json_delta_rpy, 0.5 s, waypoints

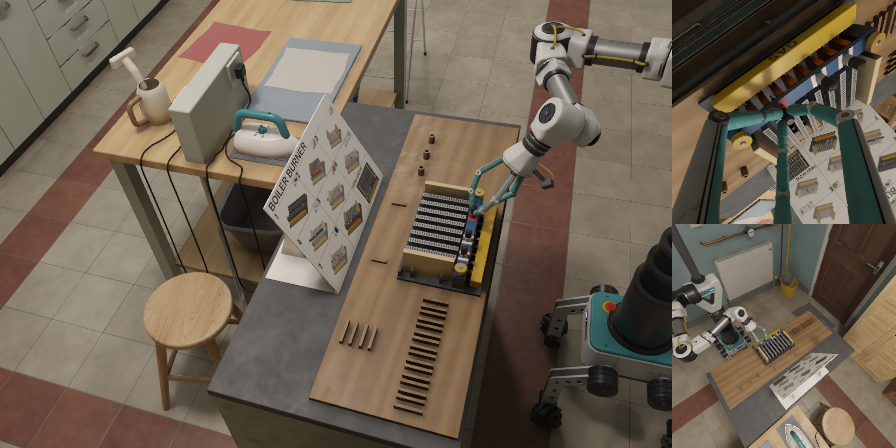R 533 147 96, 49 25 -83, 72 42 55, 9, tips 0 -8 197, 12 4 199, -11 4 198. Base. Camera 485 1201 1202, 25 -62 -74, -95 -29 -7

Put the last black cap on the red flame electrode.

{"arm": {"position": {"x": 0.0, "y": 0.0, "z": -3.9}, "grip": 0.00, "thumb": {"thumb_x": 0.0, "thumb_y": 2.5, "thumb_z": -0.8}, "index": {"index_x": -9.1, "index_y": -2.6, "index_z": -3.0}, "middle": {"middle_x": 8.1, "middle_y": -2.0, "middle_z": -3.2}}}
